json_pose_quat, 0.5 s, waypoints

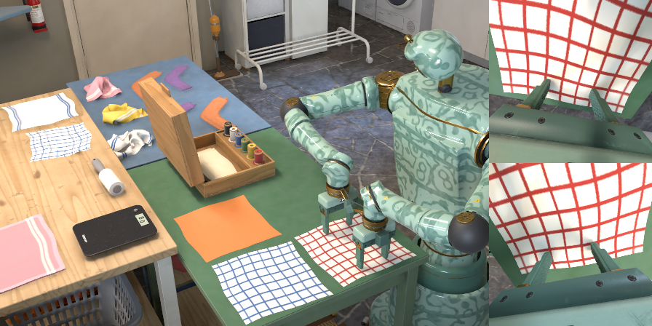R 403 -70 817, -1 1 -100, 100 1 -1, 74. L 407 107 817, -1 0 -100, -100 -1 1, 75. Base. Camera 1269 1160 1966, -36 -77 -52, -89 45 -5
{"right": {"position": [0.403, -0.070, 0.817], "rotation": [0.009, -0.704, -0.710, 0.000], "gripper": 0.074}, "left": {"position": [0.407, 0.107, 0.817], "rotation": [0.004, 0.712, -0.702, -0.002], "gripper": 0.075}, "base": [0.000, 0.000, 0.000]}

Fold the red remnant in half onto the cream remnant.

{"right": {"position": [0.404, -0.070, 0.812], "gripper": 0.077}, "left": {"position": [0.406, 0.107, 0.812]}}
